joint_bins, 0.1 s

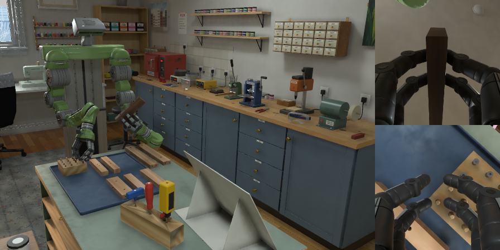R joints -11 -29 74 70 114 120 -81, 517 -220 87, 34 -36 -87, -72 -70 0, 15, tips 19 -16 147, 18 15 147, -18 16 147, -18 -16 147. L joints 2 20 -5 76 -82 110 -13, 525 26 279, 0 -73 68, 94 -23 -25, 12, tips 19 13 145, 18 -15 145, -18 -15 145, -18 13 145. Torso joints 678. Base. Camera 2185 -688 747, -80 54 -28, 56 83 2

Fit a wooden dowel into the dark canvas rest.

129 128 127 128 129 126 129 32 128 128 128 128 128 128 128 128 128 128 128 128 128 128 128 128 128 128 128 0 128 128 128 128 128 128 128 128 128 128 128 128 128 128 128 128
